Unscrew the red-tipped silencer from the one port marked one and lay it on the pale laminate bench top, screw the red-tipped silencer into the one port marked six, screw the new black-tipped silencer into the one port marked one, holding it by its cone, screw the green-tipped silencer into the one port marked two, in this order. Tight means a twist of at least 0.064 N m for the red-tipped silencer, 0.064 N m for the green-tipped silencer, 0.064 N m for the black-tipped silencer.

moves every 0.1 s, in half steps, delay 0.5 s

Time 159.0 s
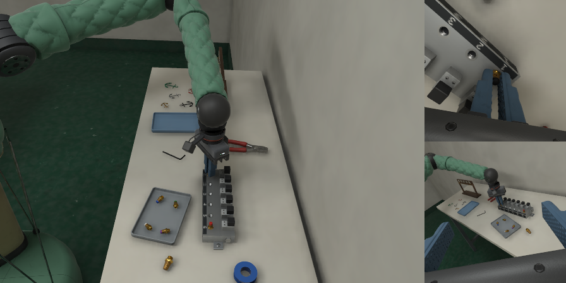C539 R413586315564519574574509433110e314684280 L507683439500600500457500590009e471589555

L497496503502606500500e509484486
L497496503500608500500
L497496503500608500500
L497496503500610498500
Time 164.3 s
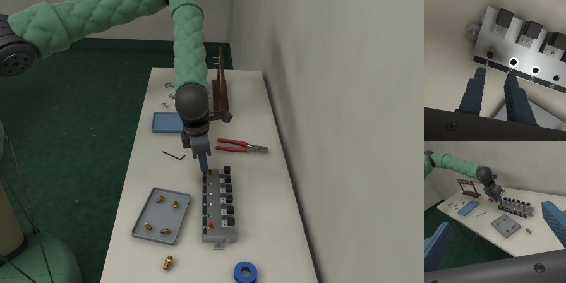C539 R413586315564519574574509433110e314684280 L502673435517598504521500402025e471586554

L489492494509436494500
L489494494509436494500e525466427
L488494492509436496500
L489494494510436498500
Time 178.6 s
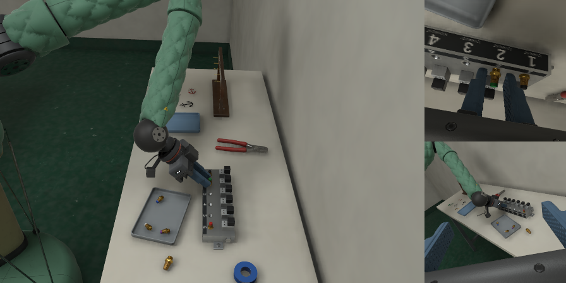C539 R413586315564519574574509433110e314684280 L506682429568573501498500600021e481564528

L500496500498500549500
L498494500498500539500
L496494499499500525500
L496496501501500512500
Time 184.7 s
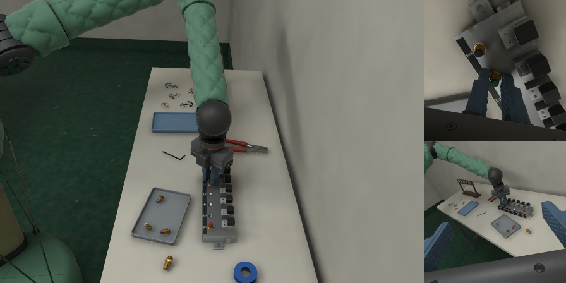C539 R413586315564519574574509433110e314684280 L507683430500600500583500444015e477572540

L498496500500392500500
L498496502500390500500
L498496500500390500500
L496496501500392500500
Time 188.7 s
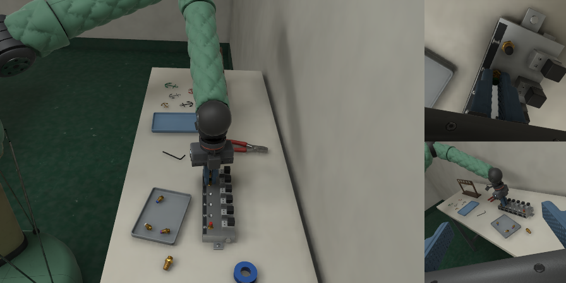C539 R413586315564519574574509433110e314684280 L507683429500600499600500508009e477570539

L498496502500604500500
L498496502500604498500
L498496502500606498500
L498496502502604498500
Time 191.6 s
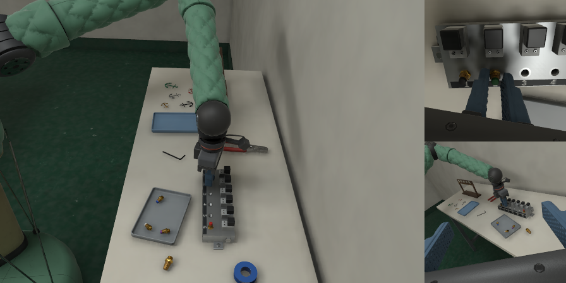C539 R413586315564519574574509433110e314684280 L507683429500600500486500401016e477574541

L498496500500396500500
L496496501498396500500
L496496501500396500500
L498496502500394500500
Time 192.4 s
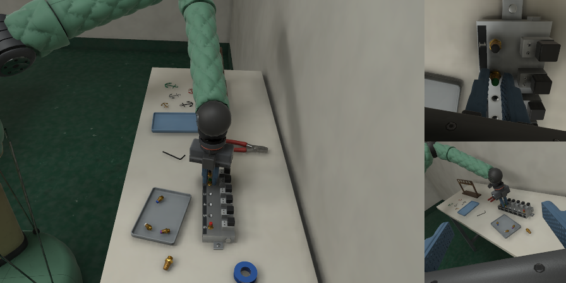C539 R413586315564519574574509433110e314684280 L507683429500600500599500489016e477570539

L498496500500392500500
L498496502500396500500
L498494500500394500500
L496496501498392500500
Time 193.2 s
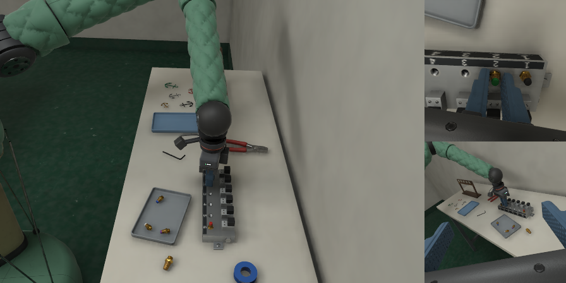C539 R413586315564519574574509433110e314684280 L507683430500600500506500600016e477565536

L498496500500414500500
L498496500500456500500
hold
hold
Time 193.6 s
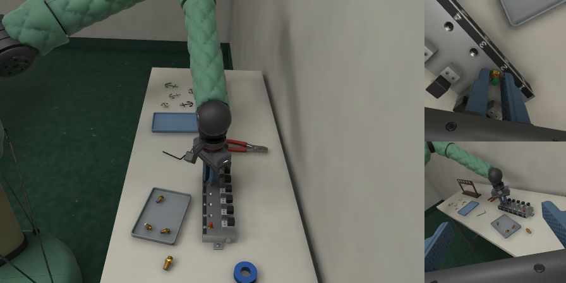C539 R413586315564519574574509433110e314684280 L507683429500600499439500580016e477561534

L496496501502500498484
L496496501502502498500
L496494501500514500500
L496496501500530500500
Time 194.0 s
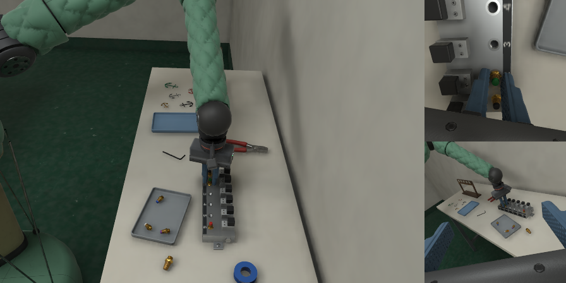C539 R413586315564519574574509433110e314684280 L507683429500600500403500523016e477558532

L496496501500552500500
L496496501500572500500
L496496501500588500500
L496496501500598500500
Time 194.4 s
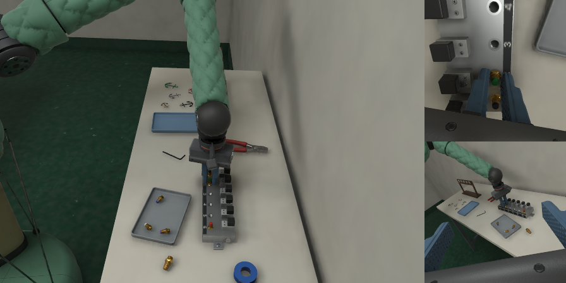C539 R413586315564519574574509433110e314684280 L507683429501600500403501523010e477557531

L496496501500606500500
L496496501502606500500
L496496501502606500500
L496496501500606502500
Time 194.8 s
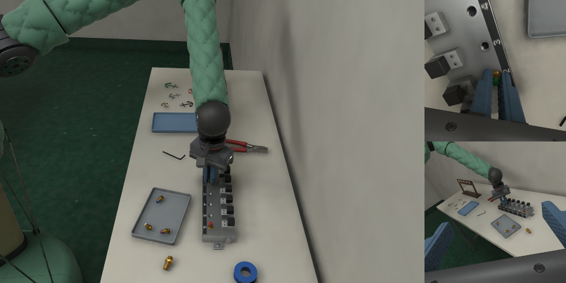C539 R413586315564519574574509433110e314684280 L507683429501600500418501557009e477560533

L497496503500604502500
L497496503500604500500
L496496501502608500500
L496496501502606500500
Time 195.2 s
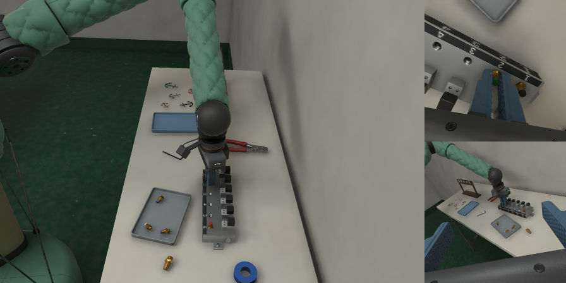C539 R413586315564519574574509433110e314684280 L507683429501600500481500598009e477564536

L496496501500608500500
L497496503500608500500
L497496503502606500500
L497496503502604500500
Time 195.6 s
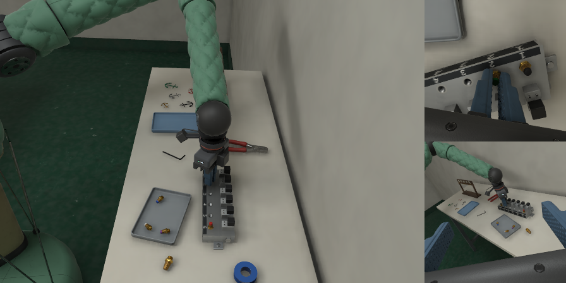C539 R413586315564519574574509433110e314684280 L507683429500600500558500581009e477567538

L497496503500606500500
L497496503500604500500
L497496503502606500500
L497496503502604500500
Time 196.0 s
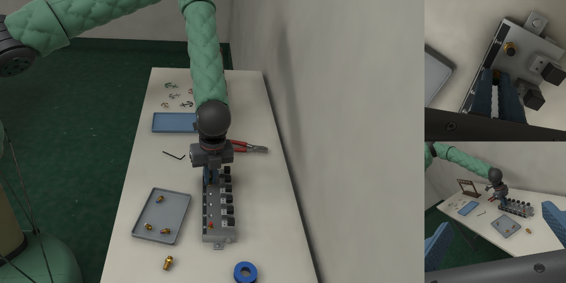C539 R413586315564519574574509433110e314684280 L507683429500600500599500514009e477570539

L496496501500604500500
L497496503500604500500
L497496503502604500500
L497496503502606500500e510504488
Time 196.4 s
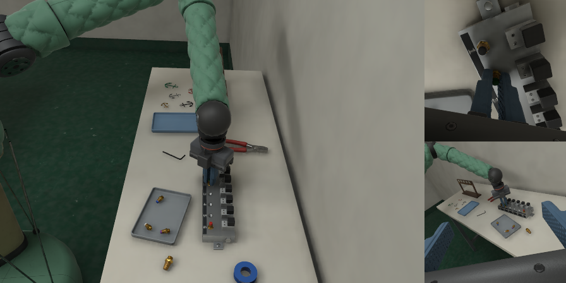C539 R413586315564519574574509433110e314684280 L507683429500600500578500438009e477572540

L496496501500608500500
L497496503500606500500
L497496503500604500500
L496496501500568500500
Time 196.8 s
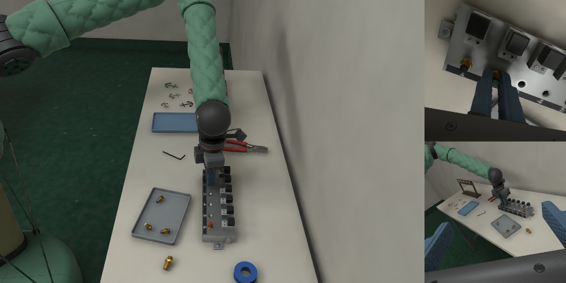C539 R413586315564519574574509433110e314684280 L507683429500600500520500402009e477573541

L496496501500528500500
hold
hold
L497496503500498500510
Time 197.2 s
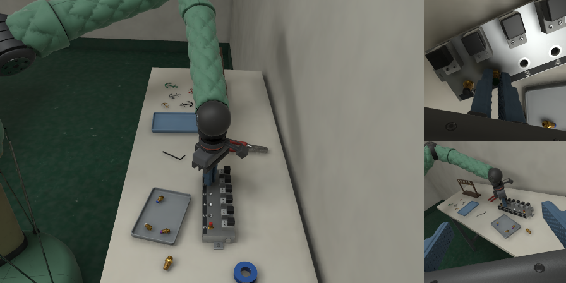C539 R413586315564519574574509433110e314683280 L507683429500600500434500425009e477575541

L497496503500498500507
hold
L498496500
hold
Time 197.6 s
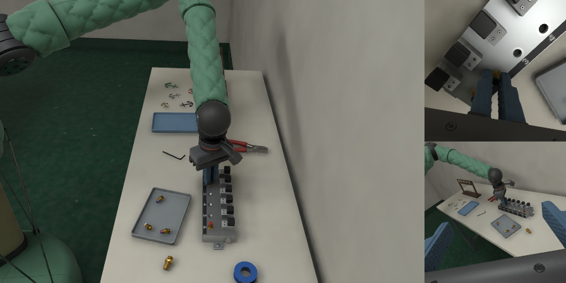C539 R413586315564519574574509433110e314683280 L507683429500600500414500448009e477575542

L498496500502488500500
L498496500500474500500
L498496500500454500500
L498496500500432500500
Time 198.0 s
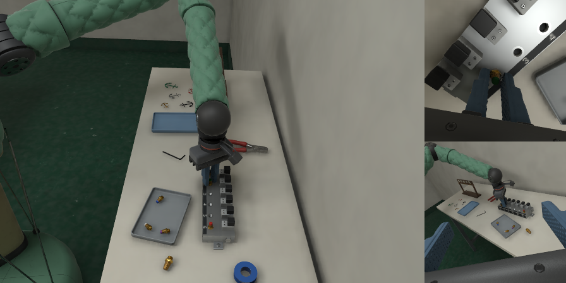C539 R413586315564519574574509433110e314683280 L506683430500600500415500448016e477575542

L498496500500414500500e507496486
L496496501500400500500
L496496501500398498500
L498494500500394498500
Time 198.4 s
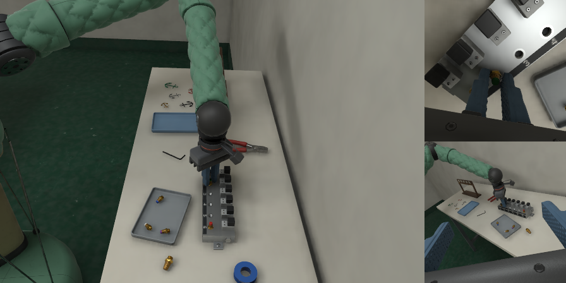C539 R413586315564519574574509433110e314683280 L507683430500600500418500443016e477575541

L498496500500394500500
L497496503500394500500
L497496503500396500500
L496496501500394500500
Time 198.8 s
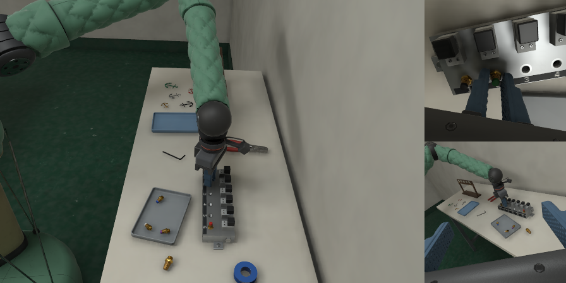C539 R413586315564519574574509433110e314684280 L507683430500600500461500408016e477575541

L498496500500396500500
L498496500500392500500e508492482
L498496500500394500500
L496496501500396500500
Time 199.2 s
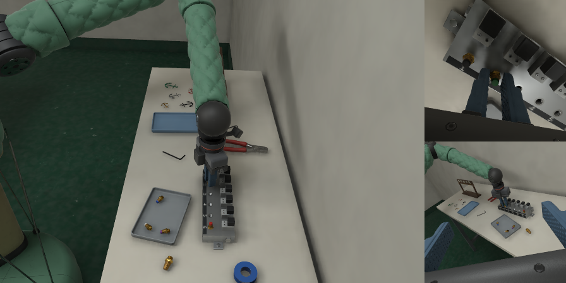C539 R413586315564519574574509433110e314684280 L507683429501600500539500408016e477572540

L496496501500396500500
L498496500500394500500
L498496500500392500500
L496496501500396498500
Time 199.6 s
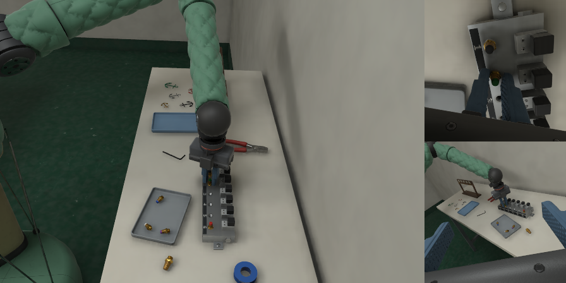C539 R413586315564519574574509433110e314684280 L507683429501600500597500474016e477571539

L497496503500394498500
L498496502498394500500
L498496500498396500500
L498496500500394500500
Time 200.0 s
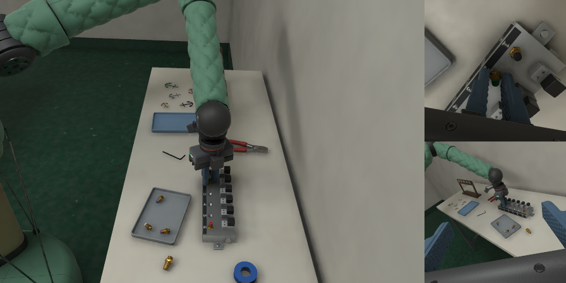C539 R413586315564519574574509433110e314684280 L506683430500600500590500543016e477568538

L496494501500394500500
L496496501500394500500
L498496500500394500500
L498496500500396500500
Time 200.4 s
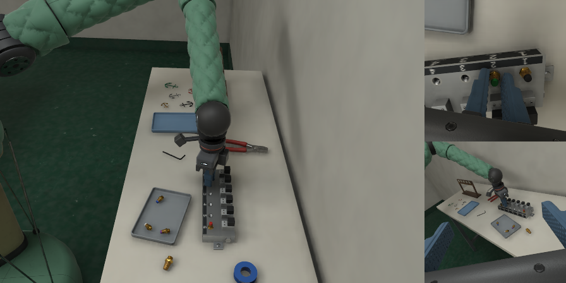C539 R413586315564519574574509433110e314684280 L506683430501600500532500595016e477565536

L496496501500396498500e506488478
L496496501500422498500
L498496500500464500500
hold
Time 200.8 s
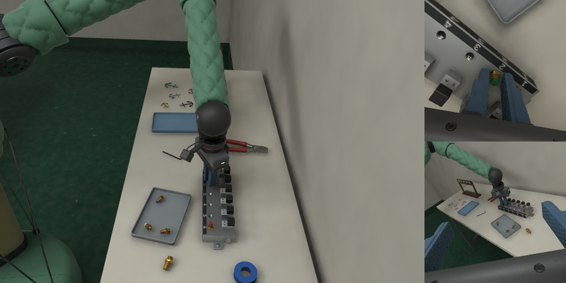C539 R413586315564519574574509433110e314684280 L506683430500600500444500583016e477562534

hold
L497496503500502500484
hold
L498494500500502498500
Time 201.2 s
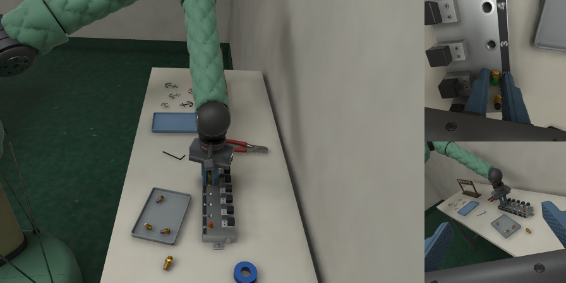C539 R413586315564519574574509433110e314684280 L506683429501600500403500526016e477559532

L496494501500514498500
L496494501500530500500
L496494501500550500500
L496494501500570500500
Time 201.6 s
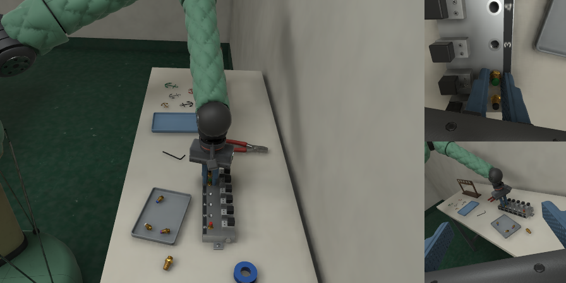C539 R413586315564519574574509433110e314684280 L507683430500600500403500523012e477559532

L496494501500588500500
L496494501500600500500
L496494501500604500500
L496496501502606500500
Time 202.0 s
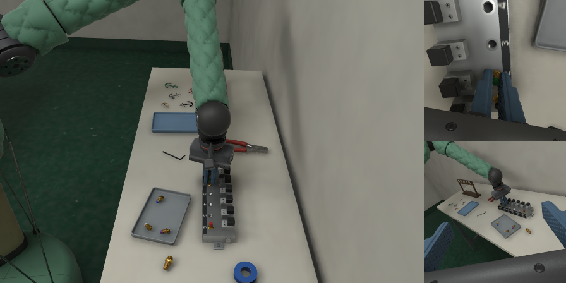C539 R413586315564519574574509433110e314684280 L507683430501600500405501530009e477559533

L496496501502606500500
L496496501500606500500
L496496501500604502500
L497496503502606500500
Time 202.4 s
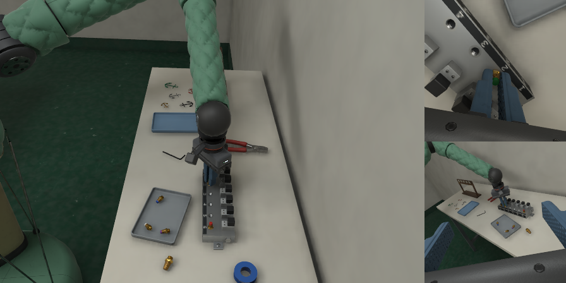C539 R413586315564519574574509433110e314684280 L507683430501600500444501583009e477563535

L497496503502608500500
L497496503502604500500
L497496503500606500500
L497496503500604500500
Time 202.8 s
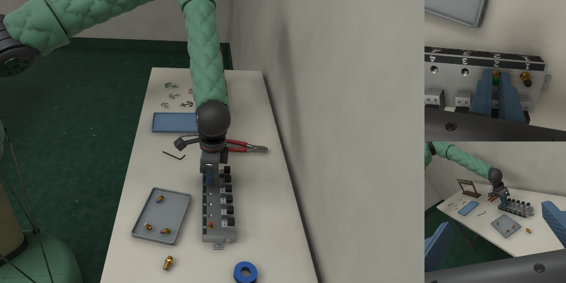C539 R413586315564519574574509433110e314684280 L507683429501600499522500598009e477566537

L497496503502606500500
L497496503502608500500
L497496503502606500500
L497496503502606500500
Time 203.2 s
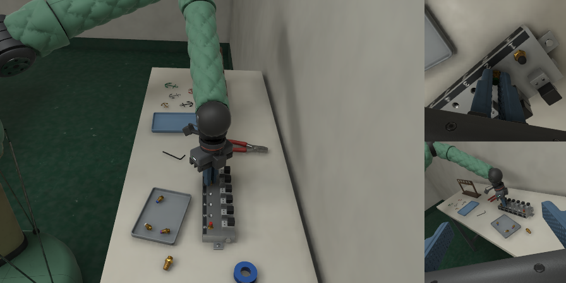C539 R413586315564519574574509433110e314684280 L507683429501600500586500551009e477569538

L497496503502604500500
L498496502500606500500
L498496502500606500500
L498496502500604498500
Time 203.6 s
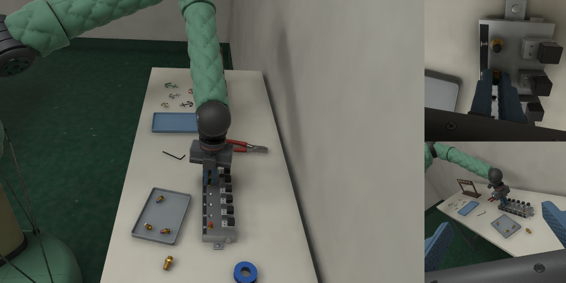C539 R413586315564519574574509433110e314684280 L507683429500600499597500474009e477571539

L498496502500606498500
L498496502502606498500e508504490
L498496502502606500500
L498496502500606500500
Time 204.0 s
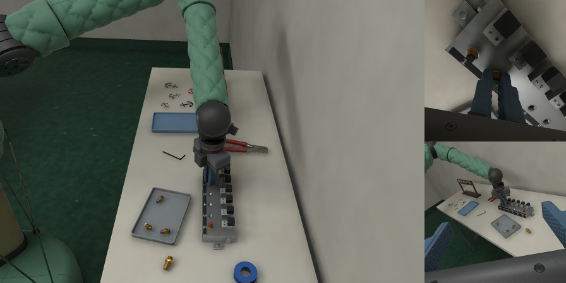C539 R413586315564519574574509433110e314684280 L506683429500600500548500412009e477572540

L498496500500602500500
L498496500500568498500
L498496500500526498500
hold
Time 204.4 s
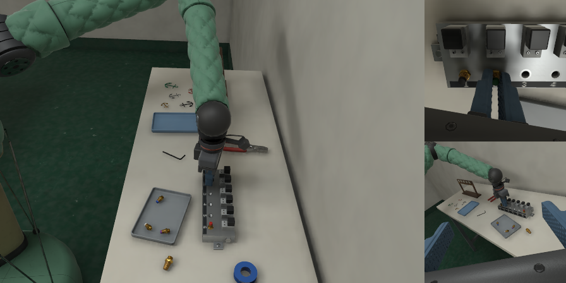C539 R413586315564519574574509433110e314683280 L506683429500600500470500405009e477574541

L498496500500500500500
hold
L498496500500500500510
L498496500500500500507
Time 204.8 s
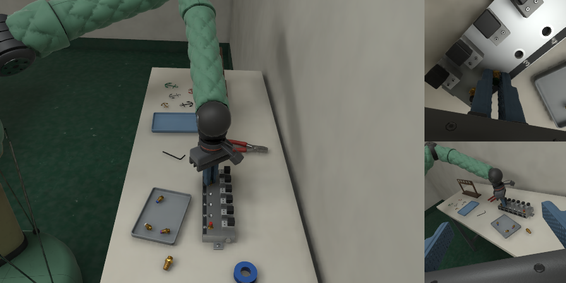C539 R413586315564519574574509433110e314683280 L507683430500600500416500446009e477575541

hold
hold
hold
L497496503500488500500
L497496503500474500500
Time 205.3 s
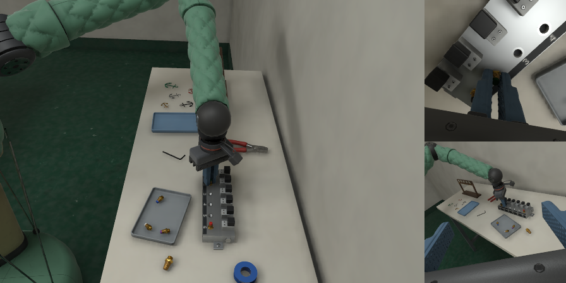C539 R413586315564519574574509433110e314683280 L507683430500600500415500448009e477575541

L496496501500454500500
L498496500500434500500
L498496500500416498500e507494484
L498494500500402498500
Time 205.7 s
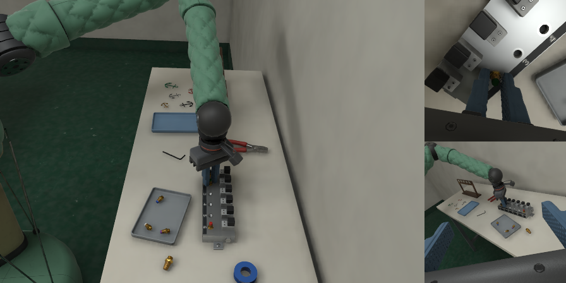C539 R413586315564519574574509433110e314683280 L507683429500600500415500448016e477575541

L496496501500396500500
L496496501500394500500
L498496500500394500500
L498496500500394500500
